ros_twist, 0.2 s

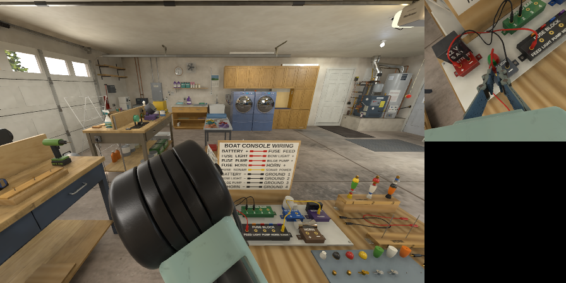R 533 124 95, 55 -25 -79, -41 -91 0, 10. Base. Camera 13 136 681, 94 1 -34, 1 -100 0

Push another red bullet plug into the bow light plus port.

twist: {linear: {x: 0.000, y: -0.005, z: -0.020}, angular: {x: 0.00, y: 0.00, z: 0.00}}
gripper: {position: 0.000}
cmd_vel: {linear: {x: 0.000, y: 0.000}, angular: {z: 0.00}}
